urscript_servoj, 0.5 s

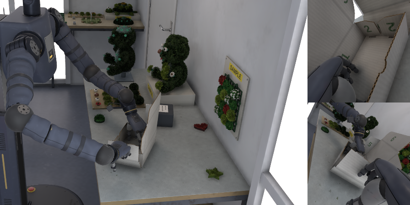R joints 26 69 -51 80 144 -57 -102, 456 -341 86, 13 38 -92, 28 87 40, 43, tips 15 6 127, 16 85 128, 6 44 71, -10 40 63, -21 40 57. L joints 35 6 -58 78 29 -56 5, 514 -93 16, 0 0 -100, -65 76 -1, 49, tips 15 -2 124, 14 -89 125, 6 -44 72, -10 -40 65, -21 -40 58. Torso joints 772. Base. Camera 544 -1702 1038, 2 89 -45, 100 1 7
servoj([0.4567, 1.2000, -0.8908, 1.3962, 2.5060, -0.9902, -1.7844]) # right
rq_move(141) # right
set_thumb([0.015, 0.006, 0.127]) # right
set_index([0.016, 0.085, 0.128]) # right
set_middle([0.006, 0.044, 0.071]) # right
set_ring([-0.010, 0.040, 0.063]) # right
set_little([-0.021, 0.040, 0.057]) # right
servoj([0.6097, 0.0978, -1.0138, 1.3588, 0.5080, -0.9818, 0.0836]) # left
rq_move(125) # left
set_thumb([0.015, -0.002, 0.124]) # left
set_index([0.014, -0.089, 0.125]) # left
set_middle([0.006, -0.044, 0.072]) # left
set_ring([-0.010, -0.040, 0.065]) # left
set_little([-0.021, -0.040, 0.058]) # left
set_torso([0.772])
set_base([0.000, 0.000, 0.0000])

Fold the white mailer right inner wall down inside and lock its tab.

servoj([0.4730, 1.1390, -0.8831, 1.4391, 2.4789, -0.9372, -1.7277]) # right
rq_move(159) # right
set_thumb([0.015, 0.009, 0.125]) # right
set_index([0.015, 0.088, 0.124]) # right
set_middle([0.006, 0.045, 0.072]) # right
set_ring([-0.010, 0.041, 0.065]) # right
servoj([0.6001, 0.0930, -1.0229, 1.3116, 0.5112, -0.9585, 0.0684]) # left
rq_move(130) # left
set_thumb([0.015, -0.004, 0.124]) # left
set_index([0.015, -0.089, 0.126]) # left
set_ring([-0.010, -0.040, 0.064]) # left
set_torso([0.771])
set_base([0.000, 0.000, 0.0001])
